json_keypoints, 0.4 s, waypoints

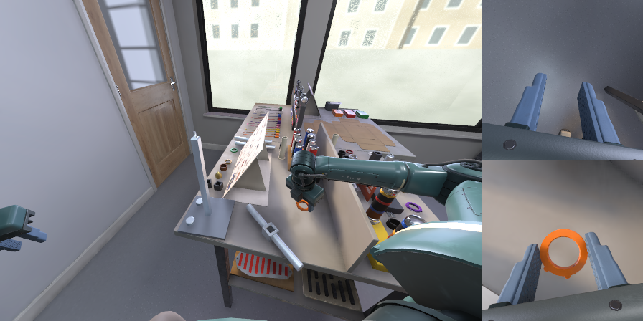R 389 -394 76, 6 -33 -94, -98 -20 1, 46. L 497 355 154, 34 3 -94, 11 -99 1, 34. Base. Head -22 34. Camera 111 -34 526, 77 -32 -56, -38 -92 0
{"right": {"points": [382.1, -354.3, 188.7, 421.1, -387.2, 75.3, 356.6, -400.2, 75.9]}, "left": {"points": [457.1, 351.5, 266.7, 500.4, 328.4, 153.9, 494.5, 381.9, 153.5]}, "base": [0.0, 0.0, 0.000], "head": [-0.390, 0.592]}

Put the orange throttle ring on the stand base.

{"right": {"points": [382.1, -354.1, 188.9, 416.4, -388.0, 75.5, 361.4, -399.1, 76.1]}, "left": {"points": [456.9, 351.7, 266.6, 500.2, 328.5, 153.9, 494.4, 382.1, 153.5]}, "base": [5.0, 62.3, -0.113]}
